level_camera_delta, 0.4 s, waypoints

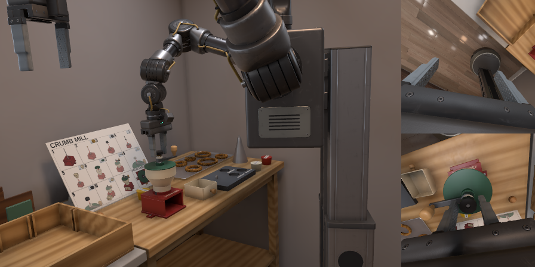R -168 320 1300, 0 100 0, -61 0 -79, 40. L -275 -7 690, 0 100 0, 19 0 98, 110. Base. Camera 539, -1 20 98, 100 6 0

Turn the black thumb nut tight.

R500500501500500500460 L500500500 B500500500
